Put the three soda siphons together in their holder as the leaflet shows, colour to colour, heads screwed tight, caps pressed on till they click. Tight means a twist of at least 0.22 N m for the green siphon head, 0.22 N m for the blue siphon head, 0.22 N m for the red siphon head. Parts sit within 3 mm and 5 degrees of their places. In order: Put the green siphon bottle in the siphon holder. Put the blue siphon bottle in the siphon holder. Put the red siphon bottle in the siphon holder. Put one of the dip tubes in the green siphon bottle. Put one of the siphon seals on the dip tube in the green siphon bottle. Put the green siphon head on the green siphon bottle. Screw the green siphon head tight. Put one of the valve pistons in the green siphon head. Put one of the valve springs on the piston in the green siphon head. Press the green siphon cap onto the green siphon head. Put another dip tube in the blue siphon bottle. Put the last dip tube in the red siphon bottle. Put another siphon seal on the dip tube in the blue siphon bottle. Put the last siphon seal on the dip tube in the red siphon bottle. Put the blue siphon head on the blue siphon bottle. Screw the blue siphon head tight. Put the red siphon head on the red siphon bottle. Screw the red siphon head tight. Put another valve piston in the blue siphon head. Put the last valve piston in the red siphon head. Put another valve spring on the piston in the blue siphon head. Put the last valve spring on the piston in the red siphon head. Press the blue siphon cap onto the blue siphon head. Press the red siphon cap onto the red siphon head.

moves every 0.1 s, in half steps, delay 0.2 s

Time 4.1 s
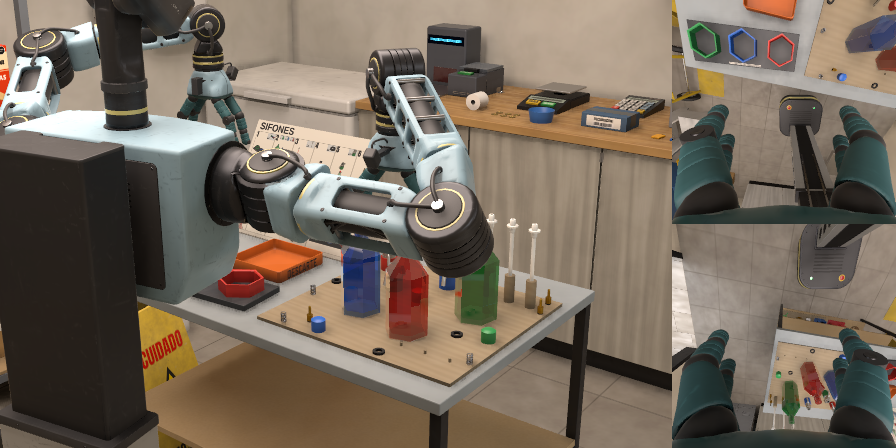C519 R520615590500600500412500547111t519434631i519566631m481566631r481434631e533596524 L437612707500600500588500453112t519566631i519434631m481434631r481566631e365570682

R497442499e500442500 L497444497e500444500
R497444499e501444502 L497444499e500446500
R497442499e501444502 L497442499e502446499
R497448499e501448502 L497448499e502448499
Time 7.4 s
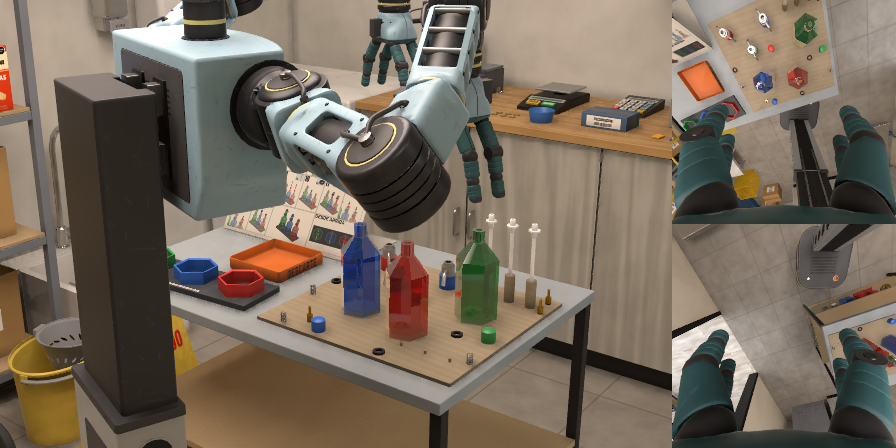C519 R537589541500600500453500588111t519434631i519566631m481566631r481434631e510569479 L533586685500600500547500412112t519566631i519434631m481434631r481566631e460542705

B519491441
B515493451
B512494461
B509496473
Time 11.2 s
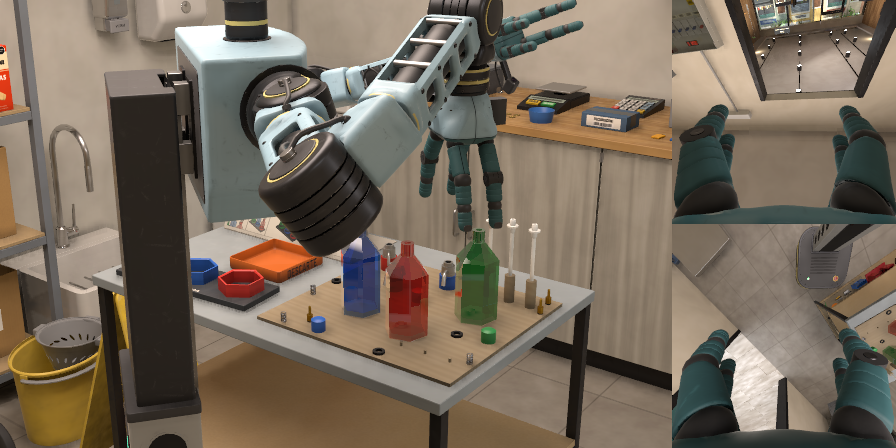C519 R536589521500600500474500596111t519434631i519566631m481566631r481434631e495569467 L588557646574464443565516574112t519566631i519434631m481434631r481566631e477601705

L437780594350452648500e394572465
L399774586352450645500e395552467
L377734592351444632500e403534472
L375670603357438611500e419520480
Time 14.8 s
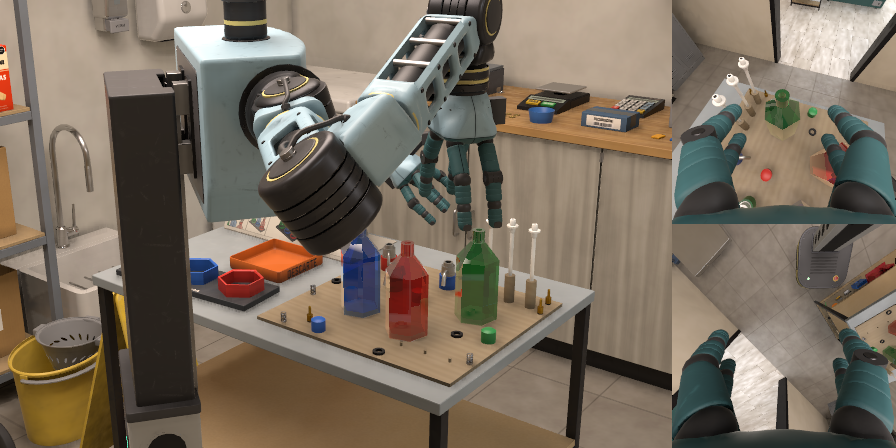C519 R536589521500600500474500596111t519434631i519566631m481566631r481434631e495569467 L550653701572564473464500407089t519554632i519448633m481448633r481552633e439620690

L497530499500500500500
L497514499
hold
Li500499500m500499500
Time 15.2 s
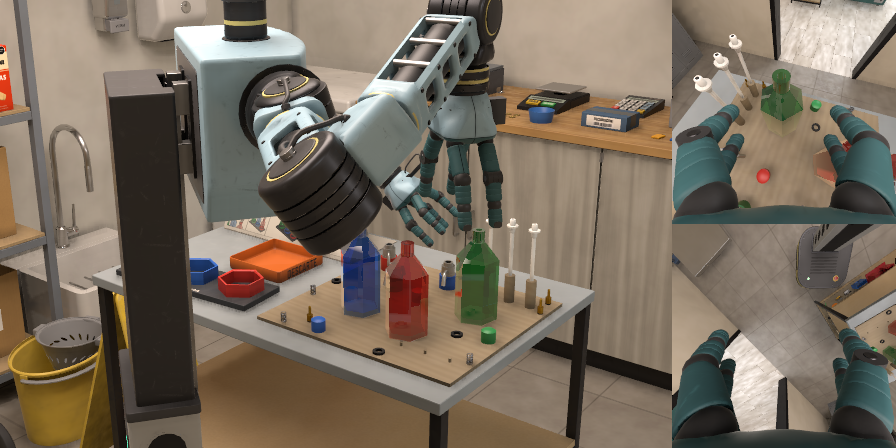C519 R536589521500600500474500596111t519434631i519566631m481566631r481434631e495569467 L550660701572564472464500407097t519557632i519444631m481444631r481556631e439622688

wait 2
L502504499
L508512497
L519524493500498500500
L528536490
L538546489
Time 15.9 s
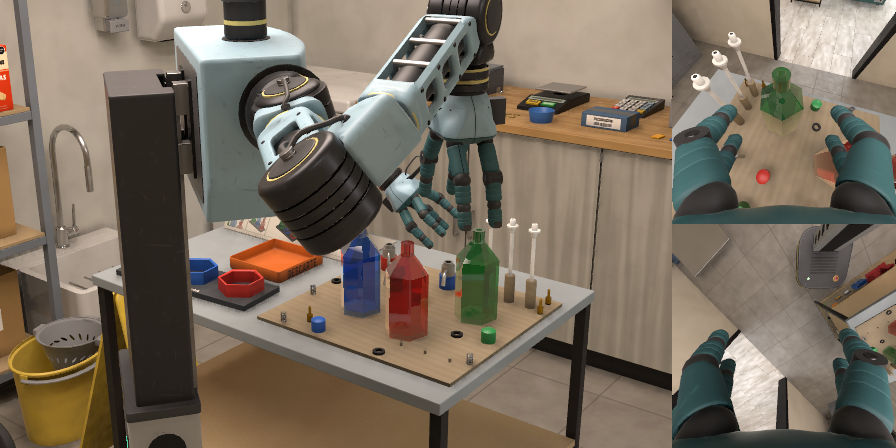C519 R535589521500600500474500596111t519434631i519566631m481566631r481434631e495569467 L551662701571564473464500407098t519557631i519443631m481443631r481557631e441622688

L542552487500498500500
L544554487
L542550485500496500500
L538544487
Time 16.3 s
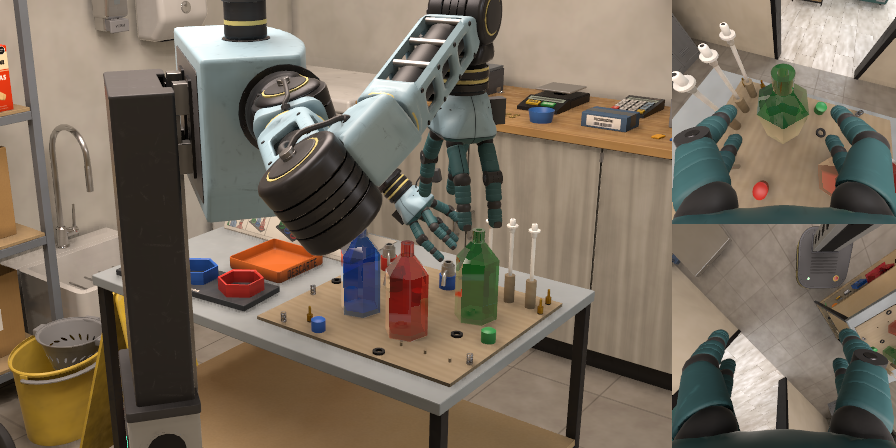C519 R536589521500600500474500596111t519434631i519566631m481566631r481434631e495569467 L557669699572564473465500406098t519557631i519443631m481443631r481557631e448625686

L532538489
L526532489
L523526492
L514518493
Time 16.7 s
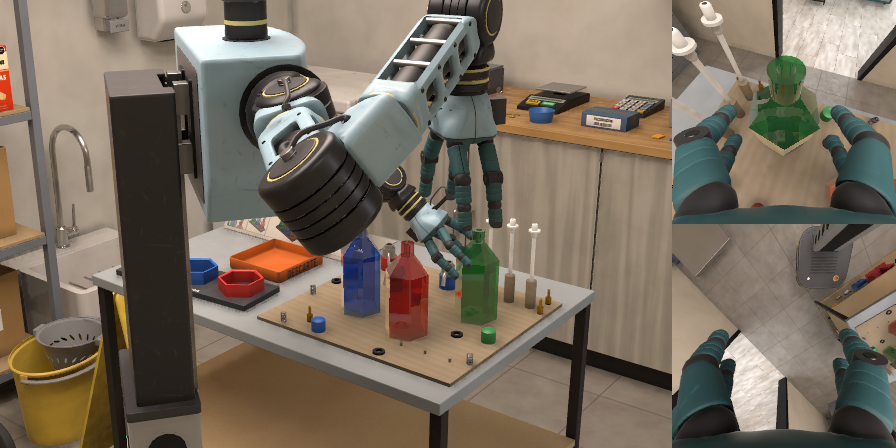C519 R536589521500600500474500596111t519434631i519566631m481566631r481434631e495569467 L564677696572564474466499406098t519557631i519443631m481443631r481557631e455627683

L511512496
hold
hold
hold
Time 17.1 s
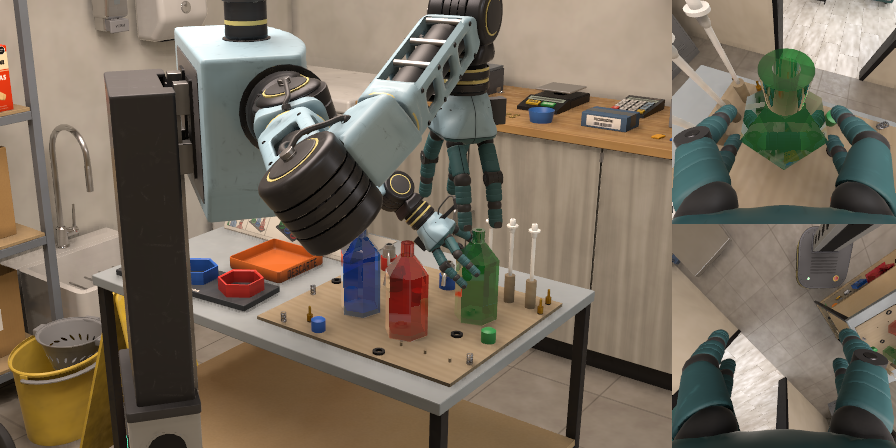C519 R536589521500600500474500596111t519434631i519566631m481566631r481434631e495569467 L567680695572564474466500406098t519557631i519443631m481443631r481557631e458628682

hold
Lt500496500i500505500m500505500r500494500
hold
Lt500496500i500505500m500505500
Lt500496500i500505500m500505500r500494500
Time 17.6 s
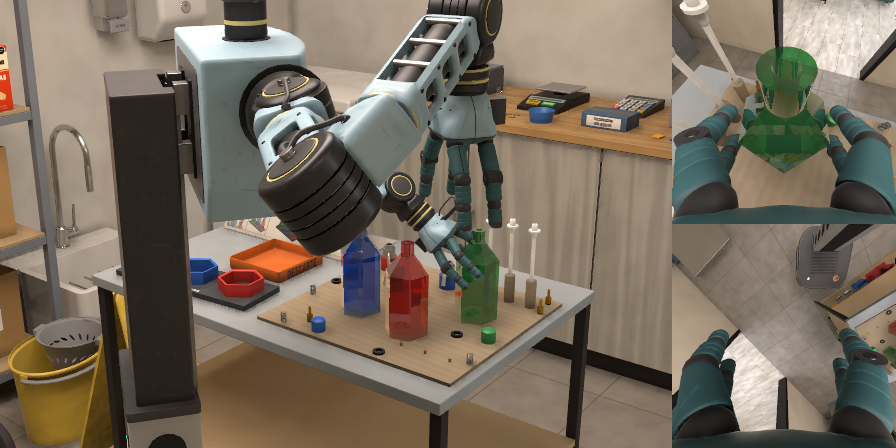C519 R536589521500600500474500596111t519434631i519566631m481566631r481434631e495569467 L567681695572564474466500406092t519554631i519446631m481446631r481554631e458628682

Lt500496500i500505500m500505500r500494500
Lt500496500i500505500m500505500r500494500
Lt500496500i500505500m500505500r500494500
Lt500496500i500505500m500505500r500494500
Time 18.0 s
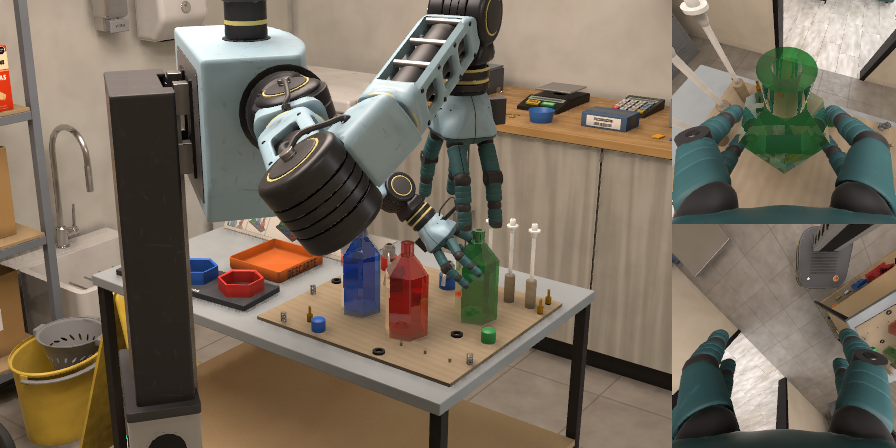C519 R536589521500600500474500596111t519434631i519566631m481566631r481434631e495569467 L567681695572564474466500406083t519550631i519450631m481450631r481548631e458628682

Lt500496500i500505500m500505500r500494500
Lt500496500i500505500m500505500r500499500
Lt500496499i500501500m500501500
Lt500495500i500510500m500510500r500489500
Lt500481498i500531495m500531495r500467495
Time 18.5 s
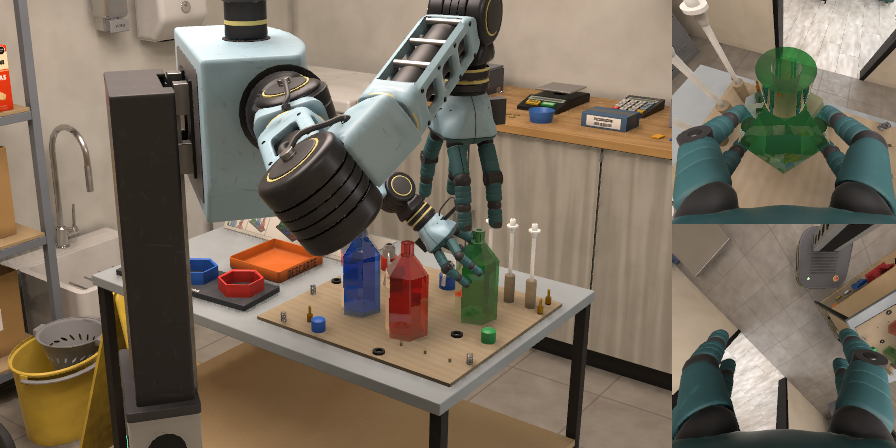C519 R536589521500600500474500596111t519434631i519566631m481566631r481434631e495569467 L567681695572564474466500406073t519545631i519455631m481455631r481545631e458628682

Lt500468494i500550485m500550485r500450485
Lt500464492i500554481m500554481r500445480
hold
L498496501
L498490501
L498480501
L496464501
L489454506499498498500
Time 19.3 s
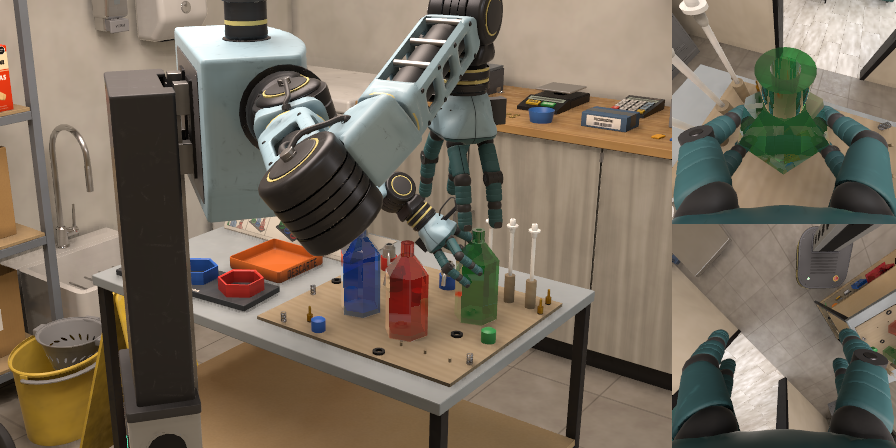C519 R536589521500600500474500596111t519434631i519566631m481566631r481434631e495569467 L567680695572565474466500406069t519542631i519457631m481457631r481542631e458628682

L477446514499492498500
L460444531499484498500
L442448548500476500500
L424454562500468500500
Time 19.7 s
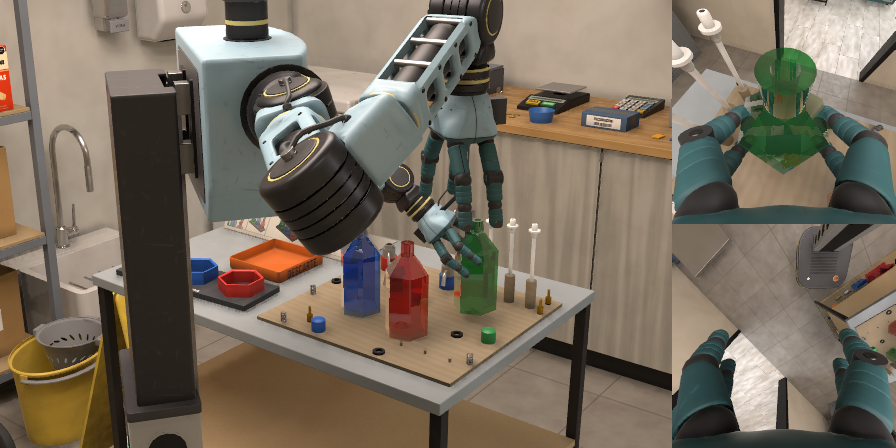C519 R536589521500600500474500596111t519434631i519566631m481566631r481434631e495569467 L566675696572564475468499405069t519542631i519457631m481457631r481542631e455627684

L409462572500460500500
L400464577502456499500
L394468579500454500500
L392468578500454500500
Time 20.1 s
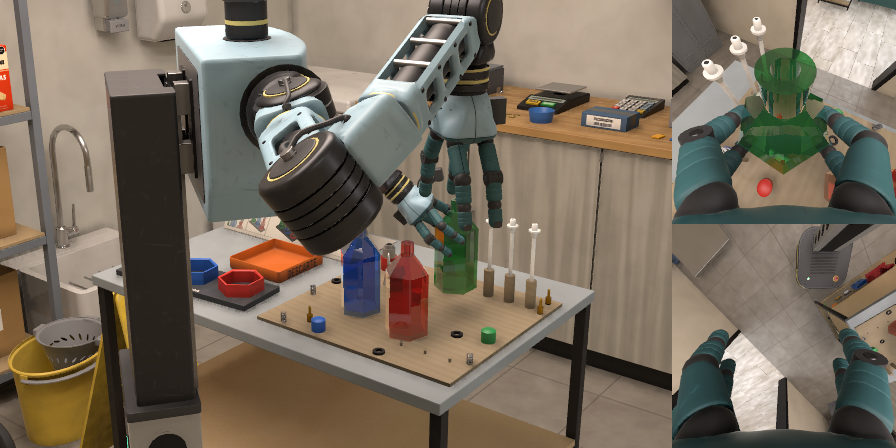C519 R536589521500600500474500596111t519434631i519566631m481566631r481434631e495569467 L553666708576565490487499401069t519542631i519457631m481457631r481542631e439625684

L389472577500454500500
L388474573502452499500
L385480572502452499500
L384486568500452500500
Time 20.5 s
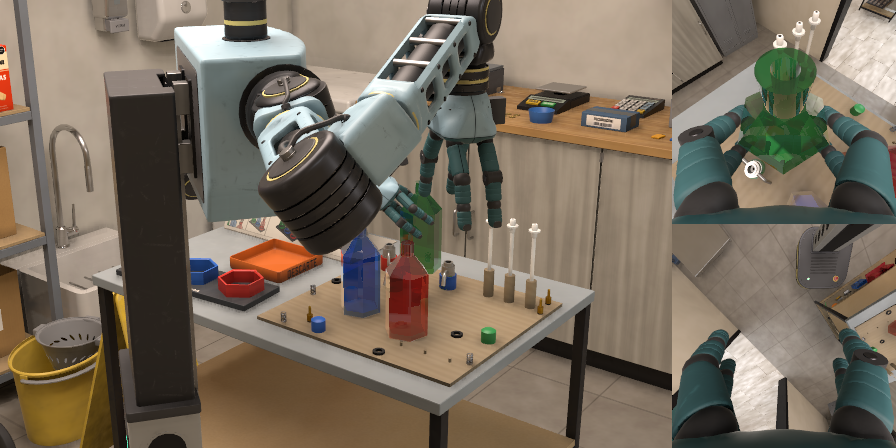C519 R536589521500600500474500596111t519434631i519566631m481566631r481434631e495569467 L536662721576565510513499401069t519542631i519457631m481457631r481542631e426623677

L381492567500452500500
L378498564500450500500
L378502562500450500500
L376504558503450501500
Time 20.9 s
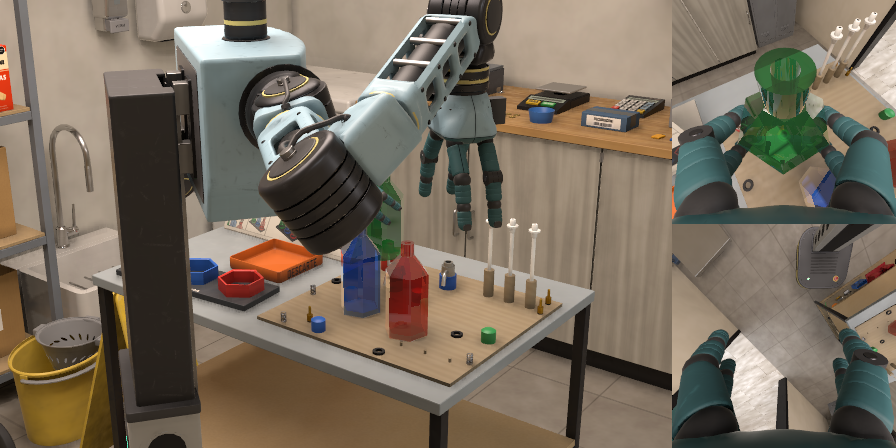C519 R535589521500600500474500596111t519434631i519566631m481566631r481434631e495569467 L517660733571564530539499408069t519542631i519457631m481457631r481542631e418622668

L375506554503450501500
L374508551501448502500
L373508549500448500500
L372508547500448500500
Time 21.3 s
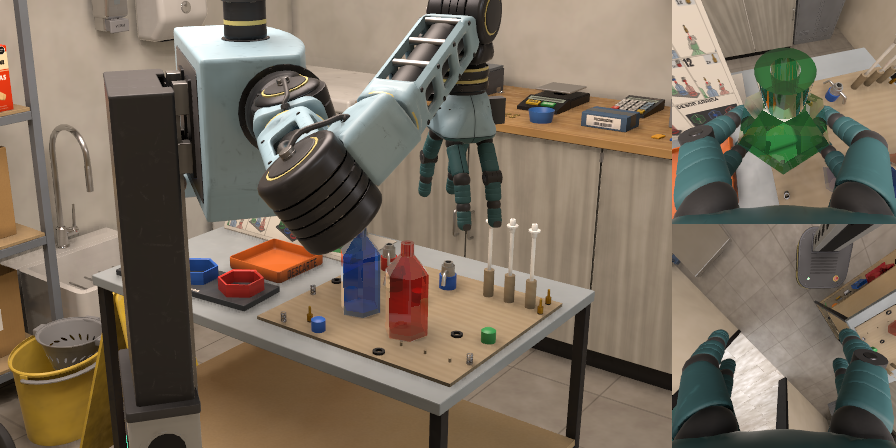C519 R535589521500600500474500596111t519434631i519566631m481566631r481434631e495569467 L500660743561564546561500420069t519542631i519457631m481457631r481542631e415622660

L371506543501450502500e506508458
L370506539501450502500e510508461
L368508535501450502500e512508466
L370508533500450500500e517512471
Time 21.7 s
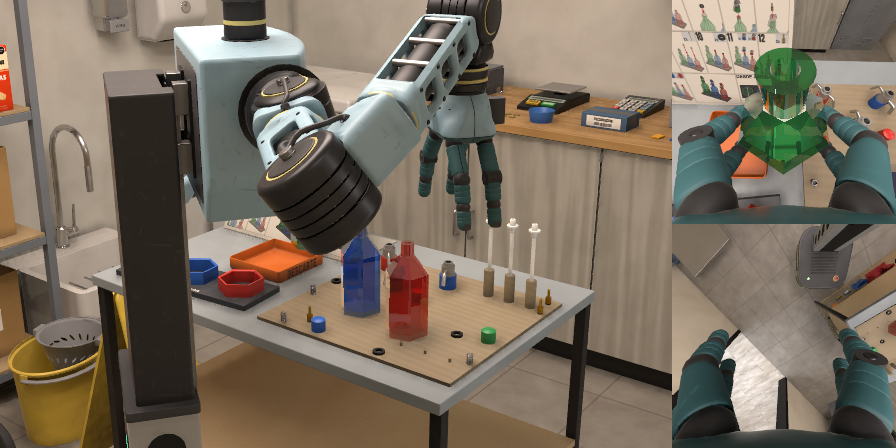C519 R535589521500600500474500596111t519434631i519566631m481566631r481434631e495569467 L476662753543565563583499444069t519542631i519457631m481457631r481542631e416624650

L368508529500450500500e521512476
L369508527500450500500e523514481
L368508523501450502500e523514488
L367506521501450502500e523514494
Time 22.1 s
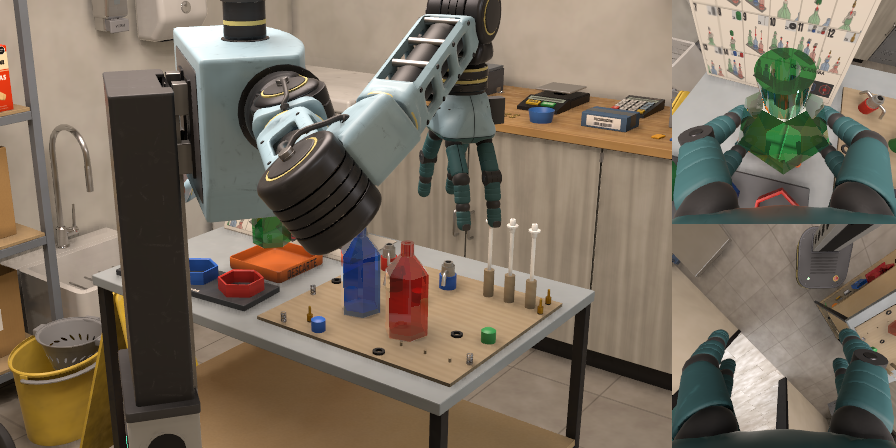C519 R535589521500600500474500596111t519434631i519566631m481566631r481434631e495569467 L454663759524565572595499469069t519542631i519457631m481457631r481542631e418625646

L366506517501450502500e523514498
L365506513501450502500e521512505
L366508511501450502500e520512510
L365508507501450502500
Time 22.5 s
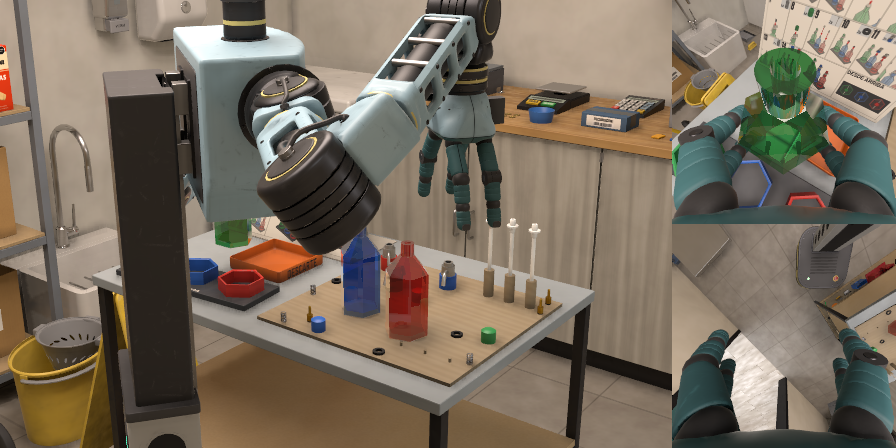C519 R535589521500600500474500596111t519434631i519566631m481566631r481434631e495569467 L432664763503565576600499496069t519542631i519457631m481457631r481542631e421627646

L366508504500452500500
L372506502500454500500
L384506500500458500500
L406504499501466502500
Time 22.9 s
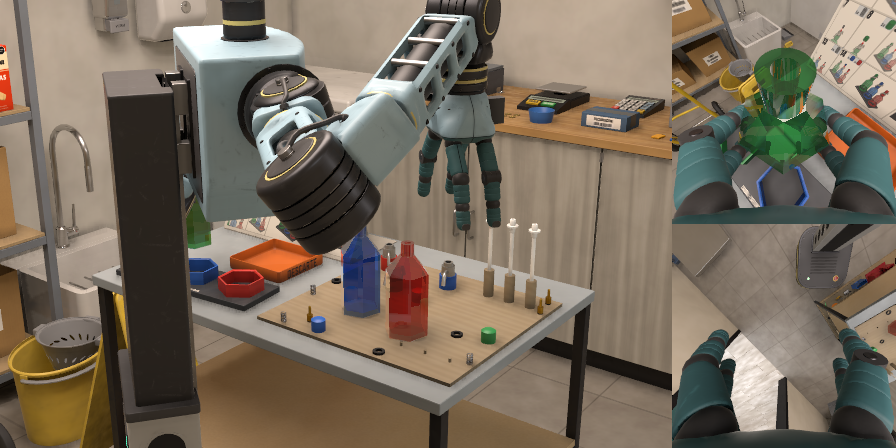C519 R535589521500600500474500596111t519434631i519566631m481566631r481434631e495569467 L409666766483565574597499523069t519542631i519457631m481457631r481542631e424629649

L433504496499474503500e503500520
L459500497499484503500
L478500497
L490498497500496500500
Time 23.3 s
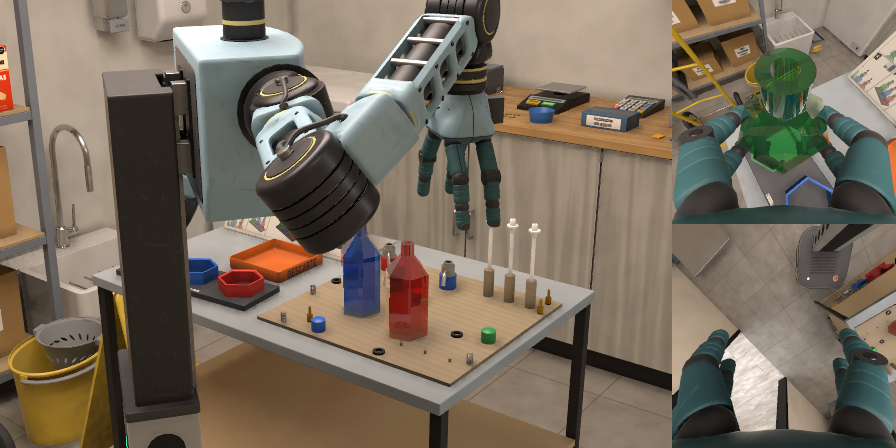C519 R535588522500600500474500596111t519434631i519566631m481566631r481434631e495569467 L394667766469565570591500541069t519542631i519457631m481457631r481542631e424629653

hold
hold
hold
hold
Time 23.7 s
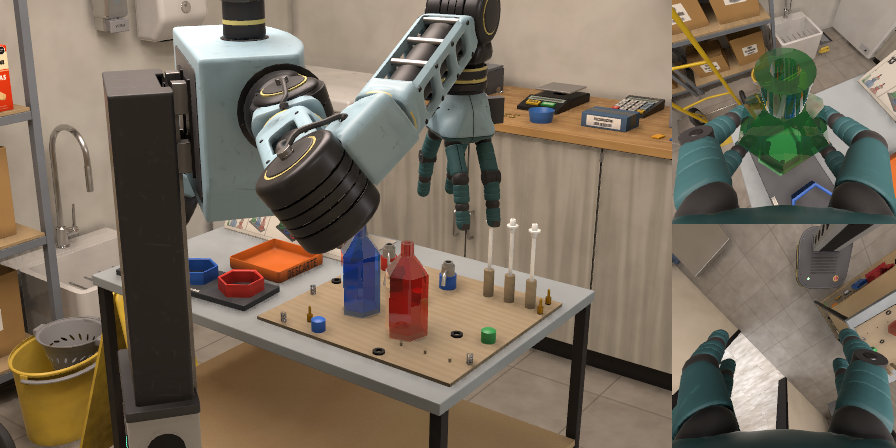C519 R535589522500600500474500596111t519434631i519566631m481566631r481434631e495568467 L392667766467565569590500543069t519542631i519457631m481457631r481542631e424629653

hold
L503496497
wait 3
L500498494
L499500490
L500502487501498502500
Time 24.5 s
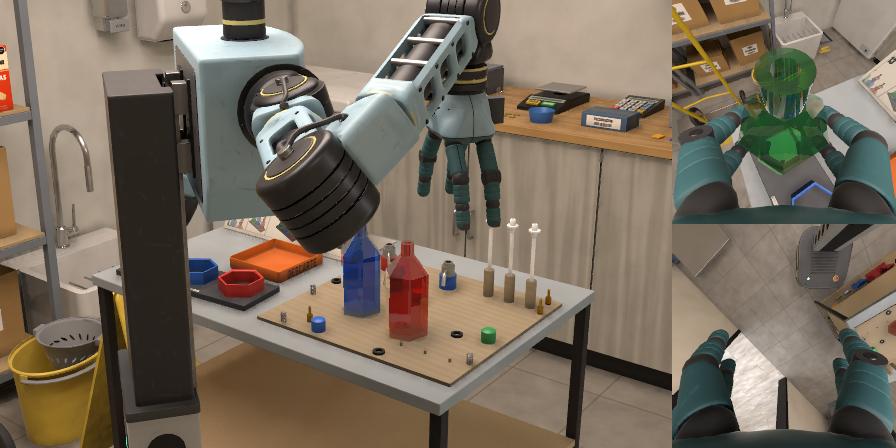C519 R535589522500600500474500596111t519434631i519566631m481566631r481434631e495568467 L392667766467565569590500543069t519542631i519457631m481457631r481542631e425629653

L499506485
L500510487
L501514491
L501516496502500499500
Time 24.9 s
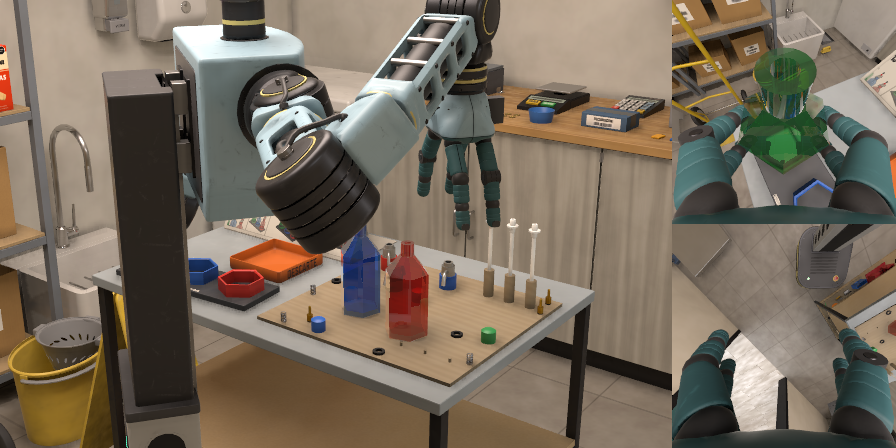C519 R535589521500600500474500596111t519434631i519566631m481566631r481434631e495568467 L392669764466564569590500544069t519542631i519457631m481457631r481542631e425629651

L501520497
L501522497
L501524497
L501526497
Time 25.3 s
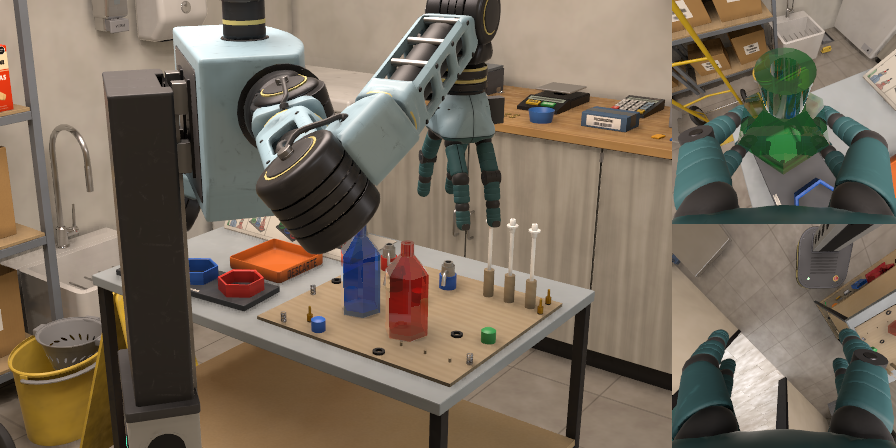C519 R535589521500600500474500596111t519434631i519566631m481566631r481434631e495568467 L392672764466564569590500544069t519542631i519457631m481457631r481542631e426630651

L501524497
L501522497
L501516497
L501510497
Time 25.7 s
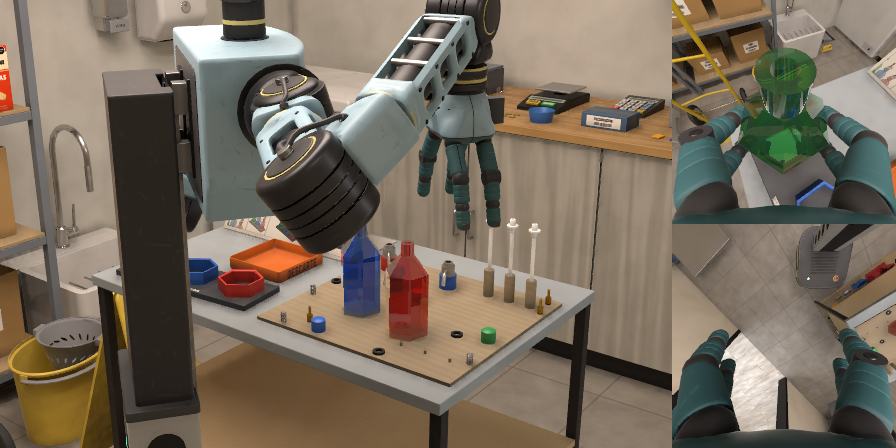C519 R535589521500600500474500596111t519434631i519566631m481566631r481434631e495568467 L392677764466564569590500544069t519542631i519457631m481457631r481542631e428630652

L501506497
hold
hold
hold
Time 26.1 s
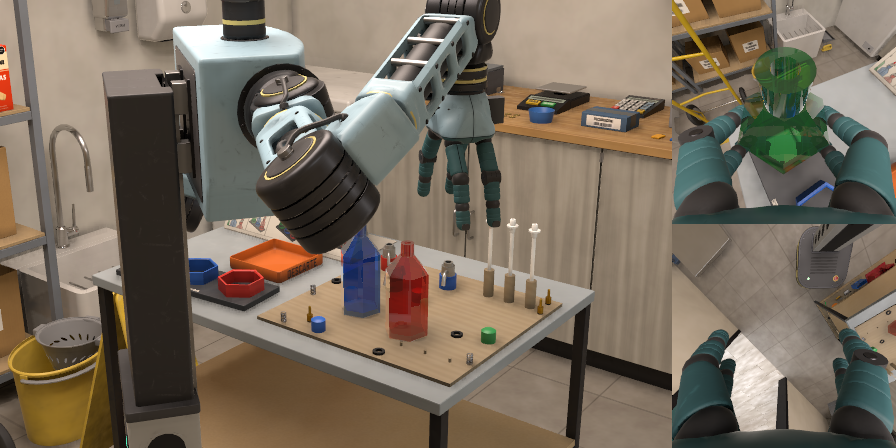C519 R535589521500600500474500596111t519434631i519566631m481566631r481434631e495568467 L392679764466564569590500544069t519542631i519457631m481457631r481542631e428631652

hold
L500502500t500482498i500529495m500530495r500471495
Lt499500500i500501500m500501500r500501500
Lt500502500i500498500m500498500r500502500
L501502497t500504500i500496500m500496500r500504500
Lt500510500i500491500m500491500r500509500
Lt500515500i500486500m500486500r500515500
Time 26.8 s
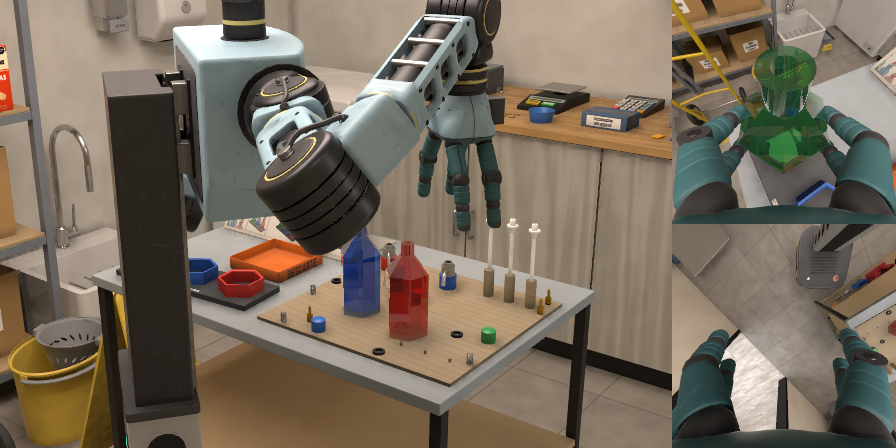C519 R535589521500600500474500596111t519434631i519566631m481566631r481434631e495568467 L392679764466564569590500544075t518545631i519454631m481454631r481545631e428631653

Lt500510500i500490500m500490500r500511500
Lt500504500m500495500r500506500
Li500499500r500501500
hold
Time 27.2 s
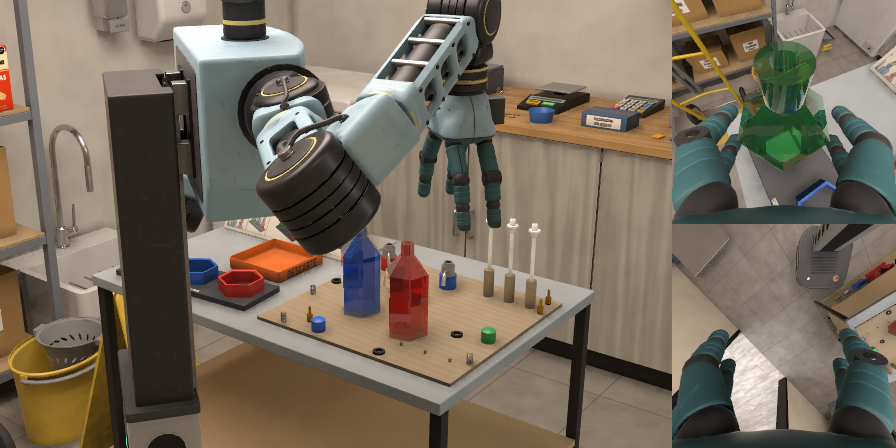C519 R535589521500600500474500596111t519434631i519566631m481566631r481434631e495568467 L392679763466564569590500544099t518558631i519443631m481443631r481558631e428631652

Le485494499
Le465484495
Le446474496
L500498500e441468495
L502494495e455474492
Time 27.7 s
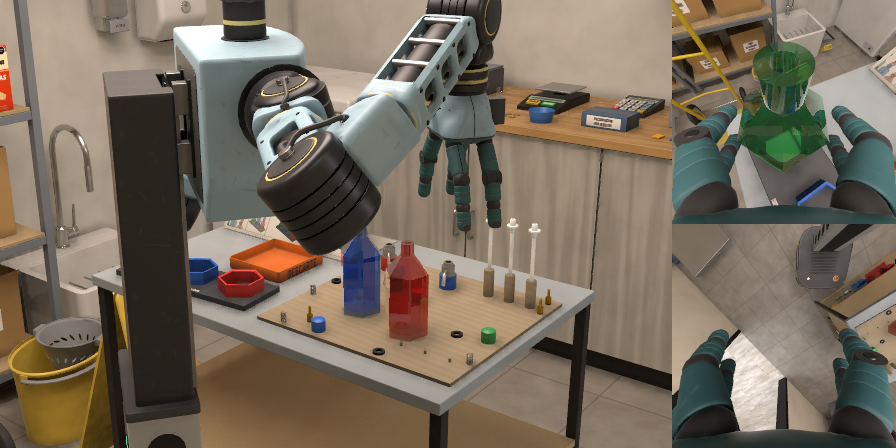C519 R535589521500600500474500596111t519434631i519566631m481566631r481434631e495569467 L392679763466564569590500544099t518558631i519443631m481443631r481558631e426630652

L506486487e473484484
L511472477e486492471
L518460466e492494458
L523446456e494492445
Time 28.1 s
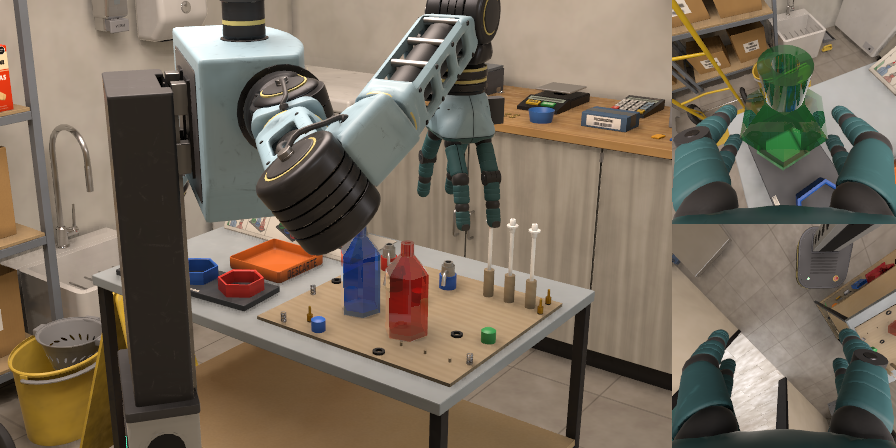C519 R535589521500600500474500596111t519434631i519566631m481566631r481434631e495569467 L392678762466564569590500544099t518558631i519443631m481443631r481558631e419626651

L528438448
L531432445
L533434444500504500500
L542440445500514500500
